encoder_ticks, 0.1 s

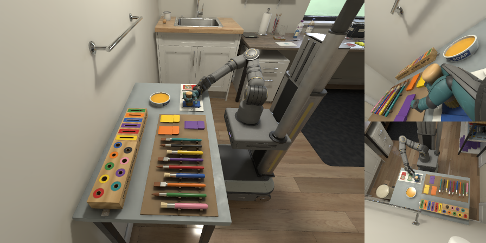R joints 101 63 78 132 39 34 -31, 416 44 51, -5 100 -8, 99 4 -14, 6, tips 13 5 105, 15 27 67, 4 21 61. Torso joints 328. Base. Camera 444 789 577, 1 -75 -66, -100 -2 1
3194,2767,2935,3547,2495,2436,1694,6,13,5,105,15,27,67,4,21,61,328,0,0,2048

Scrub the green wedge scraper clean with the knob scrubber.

3207,2753,2912,3509,2476,2495,1714,6,13,5,105,15,27,66,5,22,60,327,0,0,2048
